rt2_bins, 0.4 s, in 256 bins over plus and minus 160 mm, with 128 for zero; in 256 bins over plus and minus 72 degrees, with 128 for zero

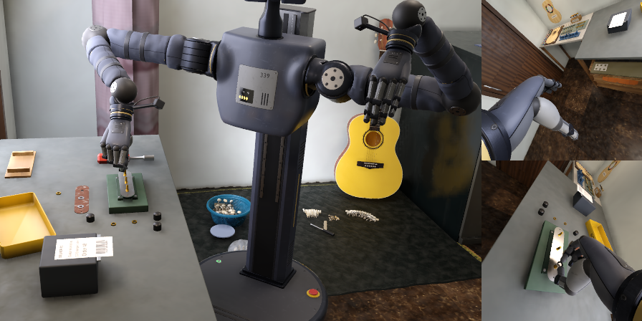R 435 -241 56, -1 0 -100, 90 43 0, 3, tips 17 33 107, 19 58 108, 7 44 68, -10 42 60, -21 41 54. L 374 410 346, 0 0 -100, -100 0 0, 96, tips 15 12 123, 21 -106 124, 4 -106 125, -13 -107 122, -28 -104 102. Camera 1607 669 740, -83 -39 -40, -45 89 6

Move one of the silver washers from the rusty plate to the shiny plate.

0 128 127 117 128 128 128 255 128 128 128 128 128 128 128 128 128 128 128 128 128 128 128 128 128 128 128 128 128 0 128 128 128 128 128 128 128 128 128 128 128 128 128 128 128
